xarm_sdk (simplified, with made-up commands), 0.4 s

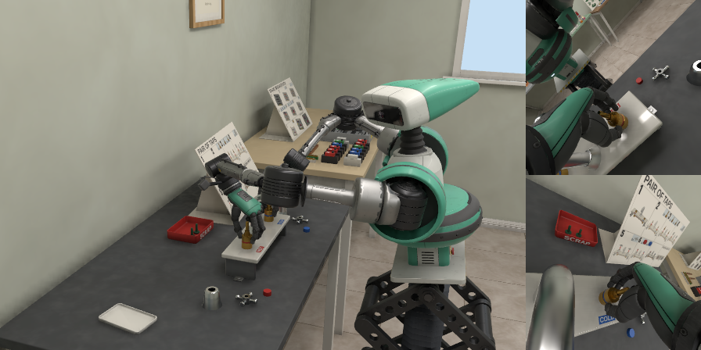R 489 -103 105, 0 0 -100, 84 -54 0, 28, tips 11 25 124, 24 68 126, 6 68 125, -11 43 56, -22 41 51. L 492 106 107, -1 0 -100, 98 -21 -1, 27, tips 14 -28 123, 24 -74 126, 4 -67 125, -10 -43 56, -22 -42 51. Base. Camera -1 1510 812, 29 -90 -33, -95 -31 2
right.set_servo_cartesian([489.0, -102.8, 105.2, 180.0, -0.1, 57.0])
right.set_gripper_position(250)
right.move_thumb(11.3, 24.6, 124.0)
right.move_index(23.8, 67.7, 125.9)
right.move_middle(5.8, 67.9, 125.1)
right.move_ring(-10.5, 42.8, 56.1)
right.move_little(-22.1, 41.5, 51.1)
left.set_servo_cartesian([492.3, 105.8, 106.5, -179.5, 0.1, 78.0])
left.set_gripper_position(241)
left.move_thumb(14.2, -28.0, 123.3)
left.move_index(23.7, -73.7, 125.5)
left.move_middle(4.1, -66.7, 125.0)
left.move_ring(-9.9, -43.1, 55.9)
left.move_little(-21.7, -41.6, 51.1)
base.move(0.0, 0.0, 0.0)

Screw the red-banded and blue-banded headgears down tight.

right.set_servo_cartesian([488.9, -102.8, 105.0, 180.0, 0.2, 99.4])
right.set_gripper_position(312)
right.move_thumb(13.8, 22.0, 124.0)
right.move_index(23.8, 71.9, 125.0)
right.move_middle(5.8, 72.0, 125.2)
right.move_ring(-9.9, 39.7, 63.7)
right.move_little(-21.3, 38.9, 58.3)
left.set_servo_cartesian([491.2, 107.7, 105.2, -179.8, -0.2, 125.3])
left.set_gripper_position(309)
left.move_thumb(15.2, -22.2, 124.6)
left.move_index(23.7, -72.0, 125.6)
left.move_middle(5.6, -71.9, 124.9)
left.move_ring(-9.8, -39.9, 61.9)
left.move_little(-20.9, -39.7, 58.5)
